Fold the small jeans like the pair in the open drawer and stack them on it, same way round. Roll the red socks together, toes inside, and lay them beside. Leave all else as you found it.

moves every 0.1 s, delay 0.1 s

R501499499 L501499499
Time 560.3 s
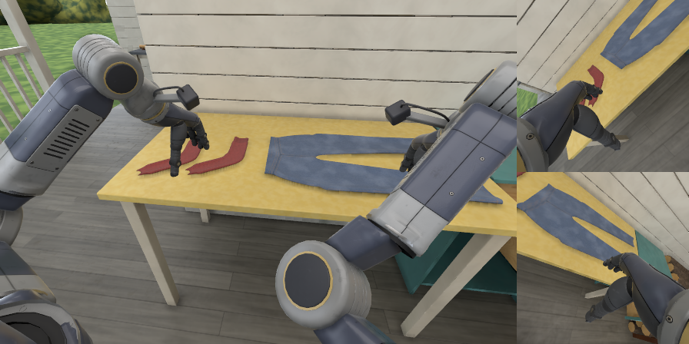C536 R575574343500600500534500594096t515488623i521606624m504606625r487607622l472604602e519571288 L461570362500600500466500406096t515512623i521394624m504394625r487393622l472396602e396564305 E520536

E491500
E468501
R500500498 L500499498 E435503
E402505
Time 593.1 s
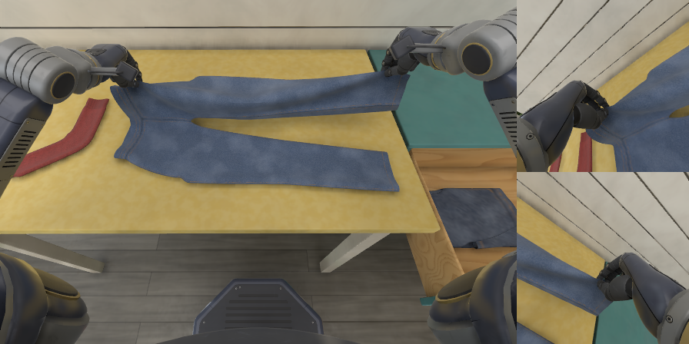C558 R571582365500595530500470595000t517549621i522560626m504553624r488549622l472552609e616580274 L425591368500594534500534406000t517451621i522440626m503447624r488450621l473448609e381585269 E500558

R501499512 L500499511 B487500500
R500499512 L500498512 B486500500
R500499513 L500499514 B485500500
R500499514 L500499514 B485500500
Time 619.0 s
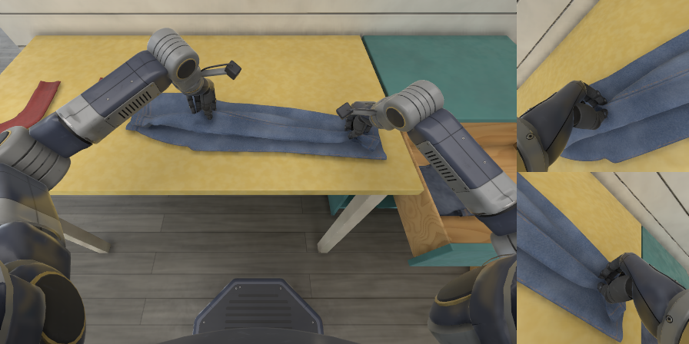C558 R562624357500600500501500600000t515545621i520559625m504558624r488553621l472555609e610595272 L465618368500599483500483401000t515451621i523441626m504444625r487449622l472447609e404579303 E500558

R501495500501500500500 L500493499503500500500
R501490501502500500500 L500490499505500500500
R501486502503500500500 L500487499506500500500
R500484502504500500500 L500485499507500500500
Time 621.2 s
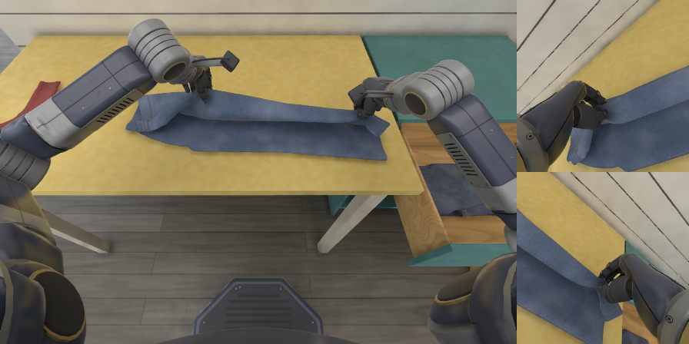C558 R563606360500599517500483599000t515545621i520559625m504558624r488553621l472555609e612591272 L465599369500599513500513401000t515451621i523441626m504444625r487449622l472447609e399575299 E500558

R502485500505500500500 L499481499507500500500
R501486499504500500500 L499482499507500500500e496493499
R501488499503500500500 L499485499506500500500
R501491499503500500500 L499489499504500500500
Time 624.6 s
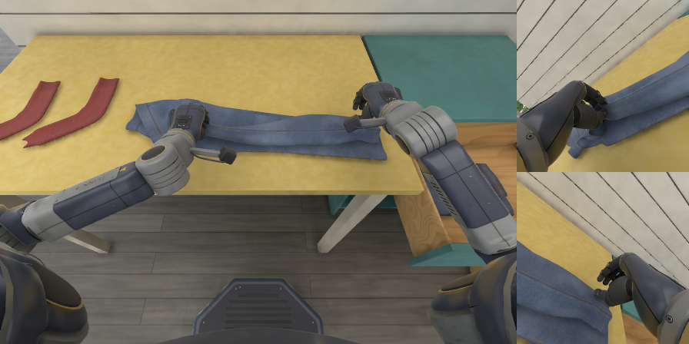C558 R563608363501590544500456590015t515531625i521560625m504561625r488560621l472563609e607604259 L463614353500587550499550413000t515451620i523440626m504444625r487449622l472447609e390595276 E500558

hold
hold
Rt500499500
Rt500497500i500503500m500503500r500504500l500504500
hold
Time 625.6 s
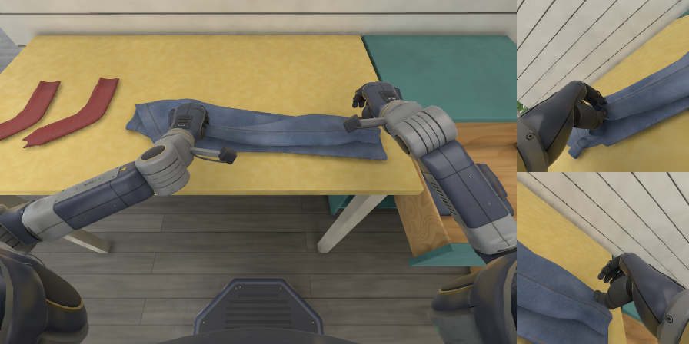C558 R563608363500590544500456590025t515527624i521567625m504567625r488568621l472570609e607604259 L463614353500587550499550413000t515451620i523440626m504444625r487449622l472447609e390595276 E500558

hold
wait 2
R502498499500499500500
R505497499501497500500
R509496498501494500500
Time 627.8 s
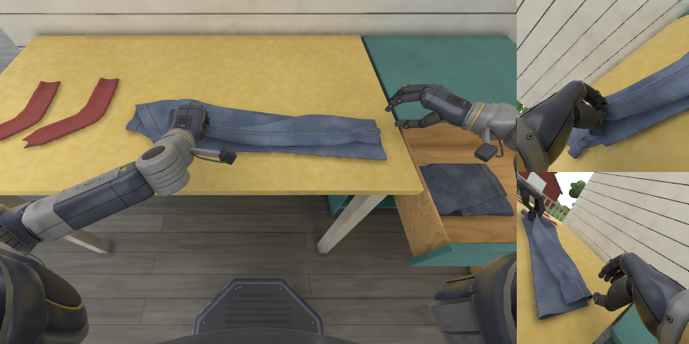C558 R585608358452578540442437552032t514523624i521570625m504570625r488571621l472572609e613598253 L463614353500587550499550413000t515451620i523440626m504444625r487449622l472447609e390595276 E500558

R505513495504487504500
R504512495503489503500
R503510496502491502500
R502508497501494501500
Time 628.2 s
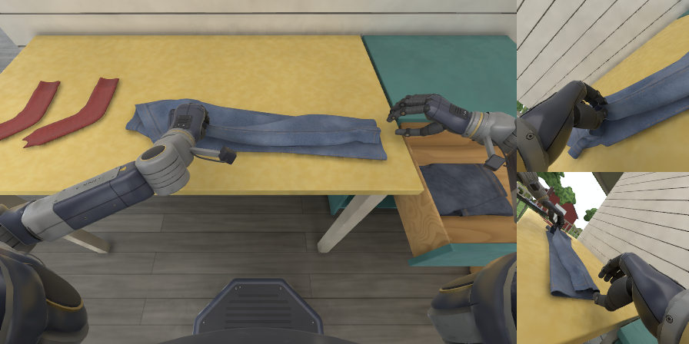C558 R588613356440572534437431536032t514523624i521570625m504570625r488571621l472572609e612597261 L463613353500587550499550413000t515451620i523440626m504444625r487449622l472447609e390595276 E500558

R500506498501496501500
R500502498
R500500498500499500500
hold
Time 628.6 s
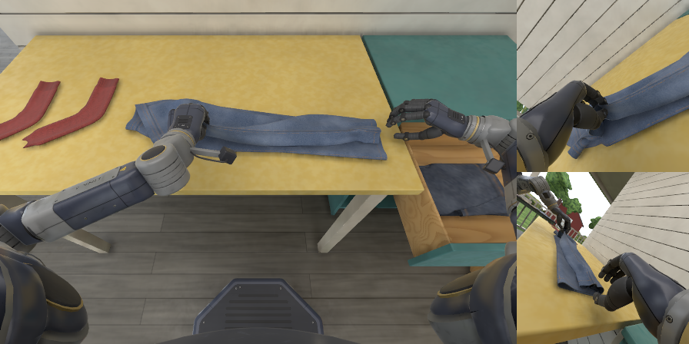C558 R588616355436570531437429530032t514523624i521570625m504570625r488571621l472572609e611597264 L463613353500587550499550413000t515451620i523440626m504444625r487449622l472447609e390595276 E500558

hold
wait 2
R499499500
hold
hold
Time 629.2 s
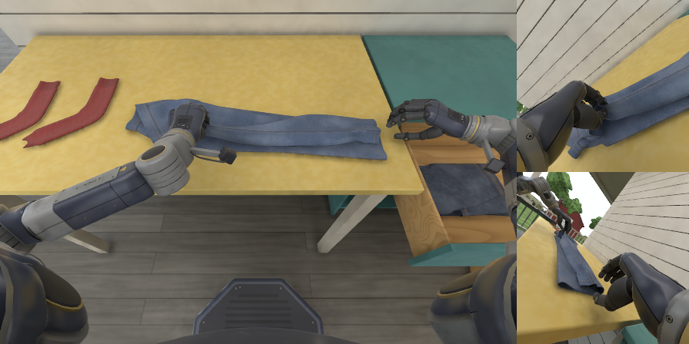C558 R588616355436571530436429530032t514523624i521570625m504570625r488571621l472572609e611597265 L463613353500587550499550413000t515451620i523440626m504444625r487449622l472447609e390595276 E500558

R499499499
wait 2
R497500502500499499500
R494500506499497498500
R492501511499496497500
R491501513499495496500
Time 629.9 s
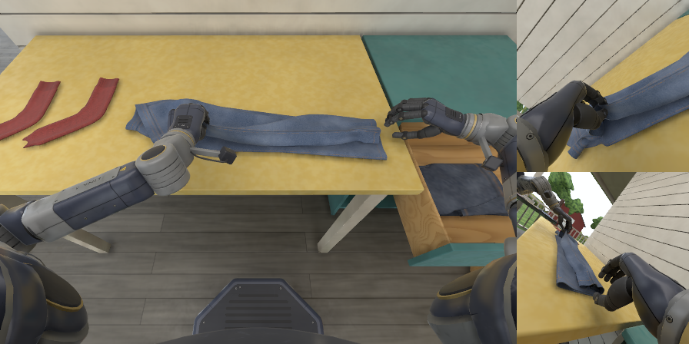C558 R587616357436572528435430529032t514523624i521570625m504570625r488571621l472572609e611596267 L463613353500587550499550413000t515451620i523440626m504444625r487449622l472447609e390595276 E500558

R490502514499494496500
R490502514499494496500
R489502514499494496500
R490501513499495496500
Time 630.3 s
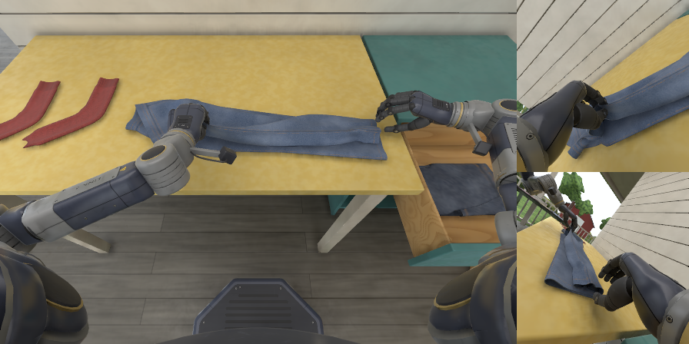C558 R583618364439576521428435524032t514523624i521570625m504570625r488571621l472572609e608589281 L463613353500587550499550413000t515451620i523440626m504444625r487449622l472447609e390595276 E500558

R492501511499496497500
R494500507499497498500
R496499503
hold
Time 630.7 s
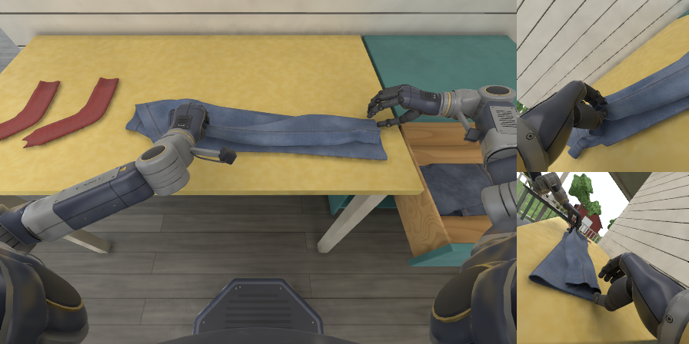C558 R580619368440578517424438521032t514523624i521570625m504570625r488571621l472572609e605586287 L463613353500587550499550413000t515451620i523440626m504444625r487449622l472447609e390595276 E500558

R500500499
hold
hold
R497499499
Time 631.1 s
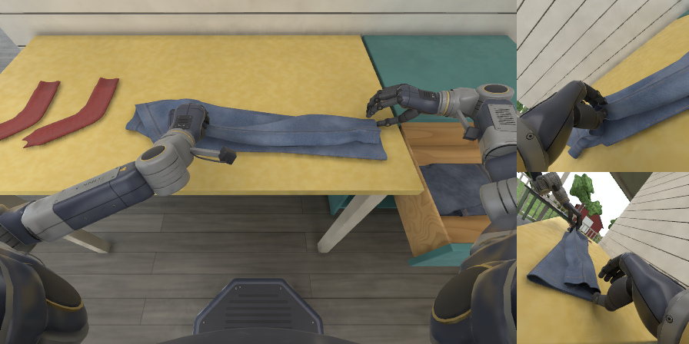C558 R580619368440579516424438521032t514523624i521570625m504570625r488571621l472572609e605586288 L463613353500587550499550413000t515451620i523440626m504444625r487449622l472447609e390595276 E500558

R495499499
R494500499
R492500499500499499500e500498501
R491499499
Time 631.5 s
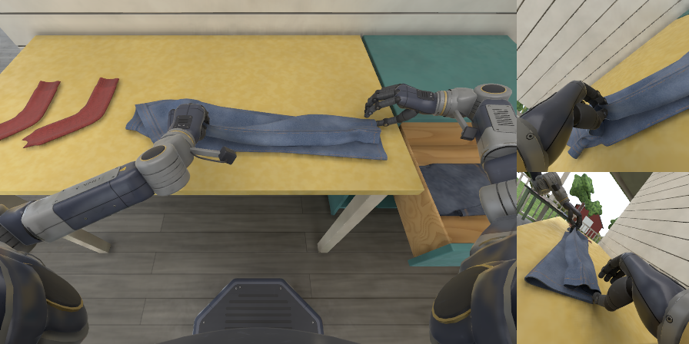C558 R578619368440579516424438521032t514523624i521570625m504570625r488571621l472572609e605587287 L463613353500587550499550413000t515451620i523440626m504444625r487449622l472447609e390595276 E500558

R490498498
R491499495t501500500
R493499494r500498500l500498500
R494499492t501505500i500497500m500499500r500494500l500494500
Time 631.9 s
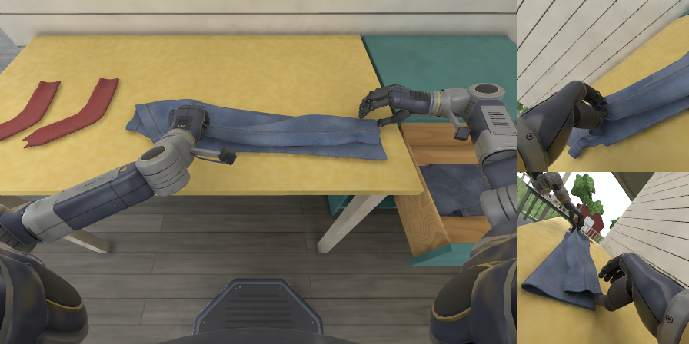C558 R574619367441579516423439520032t515523624i521570625m504570625r488571621l472572609e606588285 L463614353500587550499550413000t515451620i523440626m504444625r487449622l472447609e390595276 E500558

R495498492t500501500i500499500r500499500l501500500
R497498493t500505499i500497499m500498499r500496500l500496500
R498499495t500498500i500501500m500500501r500503500l500503500
R498499497m500501500
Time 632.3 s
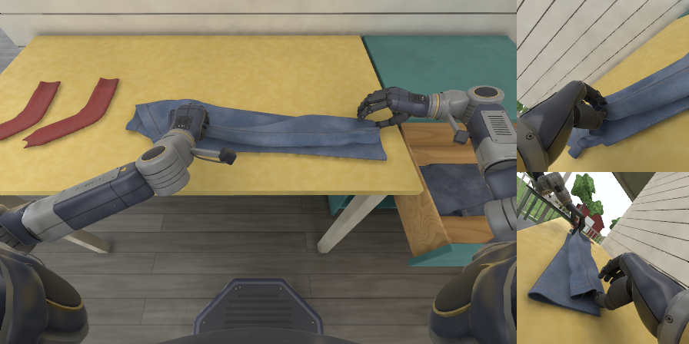C558 R573619365441579516423439520027t515526624i521568625m504569625r488567621l473570609e607590281 L463614353500587550499550413000t515451620i523440626m504444625r487449622l472447609e390595276 E500558

hold
hold
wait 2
R500499499t500503500i500498500r500495500l500495500
R501500499t501514497i500493498m500497499
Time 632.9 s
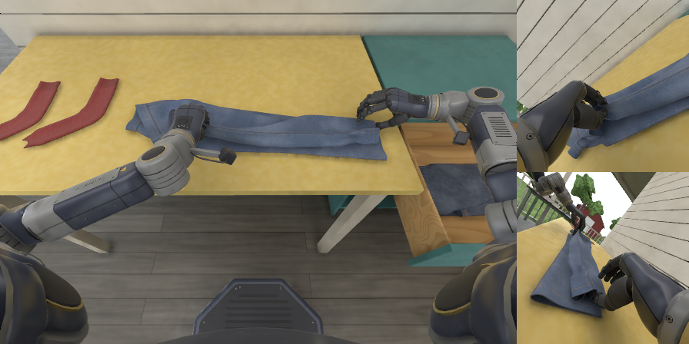C558 R572619364441579516424439520030t515524624i521569625m504570625r488570621l472572609e607591280 L463614353500587550499550413000t515451620i523440626m504444625r487449622l472447609e390595276 E500558

Rt500504500i500496500m500496500
R500500498t500502501i500497501r500496500l500496500
Rt499498502i500499501m500497501
Rt500502501i500495500m500496501r500495500l500496500
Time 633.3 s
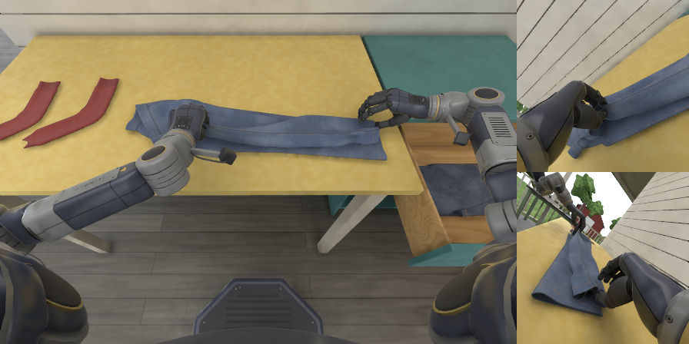C558 R573619364441579516424439520020t515530624i521564626m504566625r488564622l472565609e607591280 L463614353500587550499550413000t515451620i523440626m504444625r487449622l472447609e390595276 E500558

R500500499t500504500m500495500
R501500499t500505500i500495500m500495500r500496500l500496500
Rt500505500m500494500r500497500
Rt500507498i500496499m500498499r500495500l501495500
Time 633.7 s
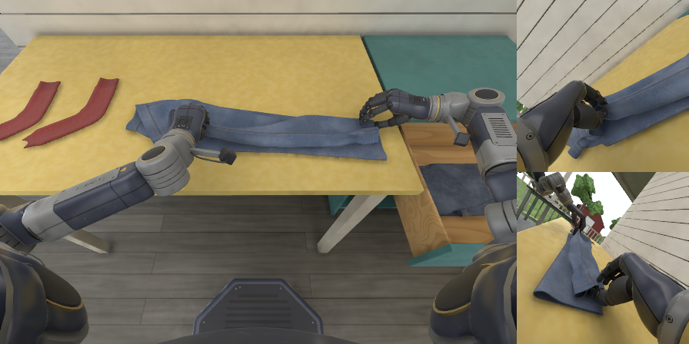C558 R573620364441579516424439520010t515534625i521559625m504561625r488559622l472561609e607591280 L463614353500587550499550413000t515451620i523440626m504444625r487449622l472447609e390595276 E500558

R500500498t502522492i500488496m500494498r500495500l501494500
R501500498t504535482i499481491m501490495r500495500
Rt505536478i499479490m501489495l500497500
hold
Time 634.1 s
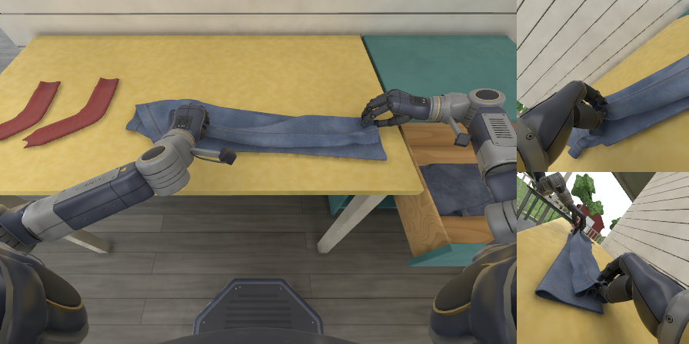C558 R573620364441579516424439520000t514544622i520556625m504554623r488553622l473555609e607591280 L463614353500587550499550413000t515451620i523440626m504444625r487449622l472447609e390595276 E500558

Ri500477489r500499500l500499500
Rm500491496r500499500l500499500
Rt507533479l500499500
Ri499476489r500499500l500499500
Rm501491496r500499500l500499500
Rt506534479m501491496l500499500
Rm501491496r500499500l500499500
Ri498476488
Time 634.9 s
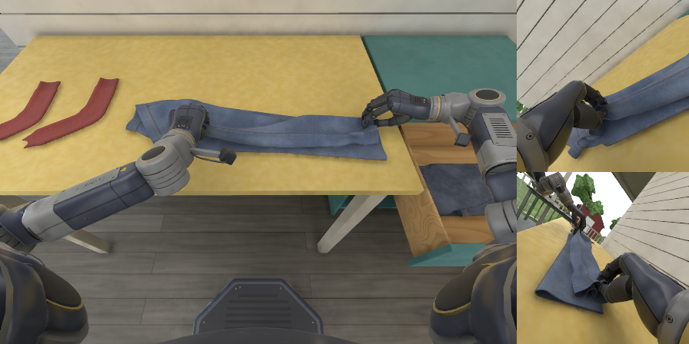C558 R573620364441579516423439520000t515545622i522555625m504554624r488550622l472552609e607591280 L463614353500587550499550413000t515451620i523440626m504444625r487449622l472447609e390595276 E500558

R499496499 L500498500
R499492499500501499500 L500496501499500500500
R500488500499501498500 L499494503498500500500
R499485500499501498500 L499492504497499500500
R498481500499502498500e507491496 L499490505496499500500
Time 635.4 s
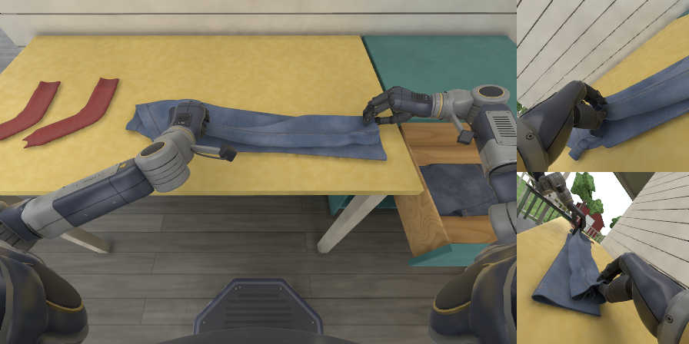C558 R574617364442580516423440521000t515545622i520556625m504554624r488550622l472552609e608590280 L463612354500587549499549413000t515451620i523440626m504444625r487449622l472447609e390594277 E500558

R499478499499503497500e509489495 L500489506496500500500
R500476499500503497500e508490496 L499488507496500500500
R499477499500502497500e507489498 L499487507496500500500
R499477500499502497500 L500488507496500500500
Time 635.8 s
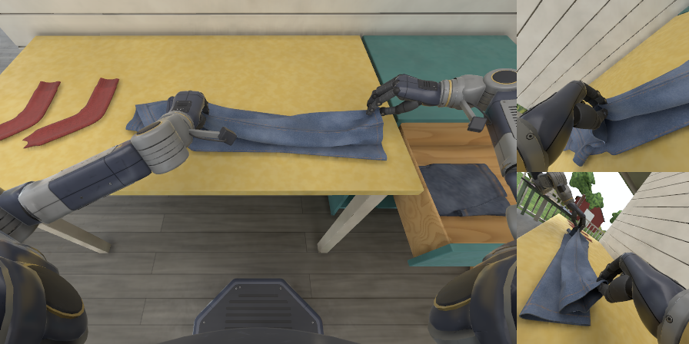C558 R573607364447583517421444525000t515545622i520556625m504554624r488550622l472552609e612585277 L463607357500591542500542409000t515451620i523440626m504444625r487449622l472447609e391589284 E500558

R499477500499502497500 L500488507496500500500
R500480499499502497500 L500489505496500500500
R500483499499502497500 L499491504497500500500
R499487499 L500493503498500500500
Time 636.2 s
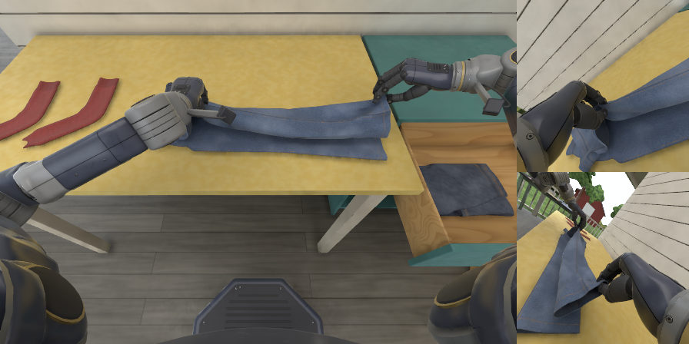C558 R573599364451585517419448528000t515545622i520556625m504554624r488550622l472552609e614581277 L463603360500593537500537407000t515451620i523440626m504444625r487449622l472447609e392585288 E500558

R499490499500501499500 L499495502
hold
hold
R499499499
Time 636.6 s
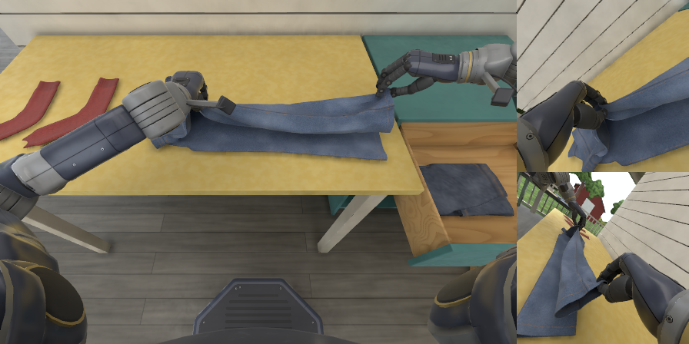C558 R574595365453586517419450530000t515545622i520556625m504554624r488550622l472552609e615579277 L463601361500594535500535406000t515451620i523440626m504444625r487449622l472447609e393584289 E500558

hold
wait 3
R500495501500502499500 L499496502499500499500
R500490503500504499500 L500492506498500499500
R500484505500506499500 L500488510498500500500e503487510
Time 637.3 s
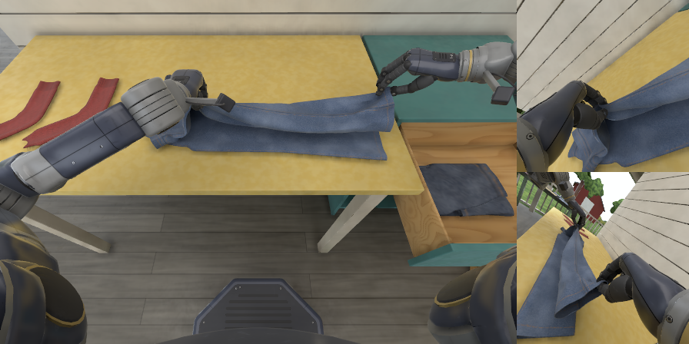C558 R574594365454587518419450532000t515545622i520556625m504554624r488550622l472552609e615579277 L463600362500594534500534406000t515451620i523440626m504444625r487449622l472447609e393584290 E500558

R501480507500508499500 L499485512498500500500e503484511
R501478508500509499500m500490495 L499484513498500500500
R501479508500509499500e504487501 L499484514498500500500
R501479509500509499500e504485500 L499484514498500500500
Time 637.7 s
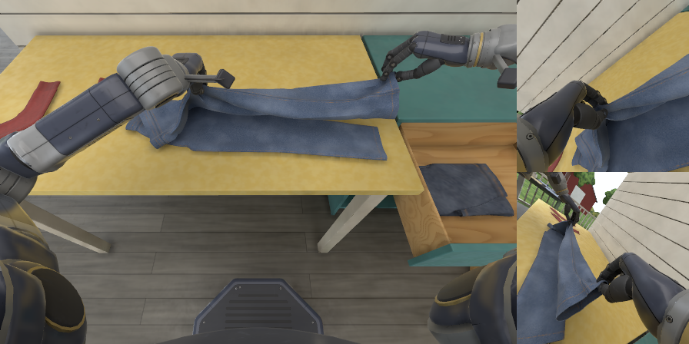C558 R574586369457587523423452541000t514545622i520556625m503553624r488550622l472552609e616575276 L464595367500595531500531405000t515451620i523440626m504444625r487449622l472447609e394578294 E500558

R501480508500508499500 L499484513498500500500
R500483506500506499500i499475488r500499500 L499487510498500500500
R500488504500505499500 L500490507
R500493501500503500500l500499500
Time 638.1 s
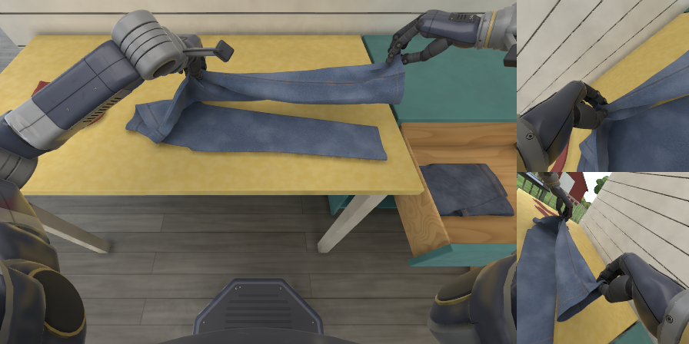C558 R575578373462588527427453550000t515545622i521555625m503553624r488549622l472552609e618569276 L463588373500596527500527404000t515451620i523440626m504444625r487449622l472447609e397572299 E500558

Rt506535478
L499499499
R499499499 L499499499
hold
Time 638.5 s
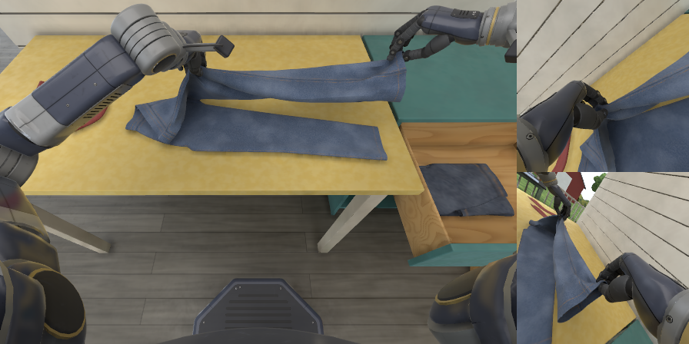C558 R575577373462588527428453551000t515545622i521555626m503553624r488549622l472551609e618569276 L463588374500596527500527404000t515451620i523440626m504444625r487449622l472447609e397572299 E500558

hold
hold
hold
hold
hold
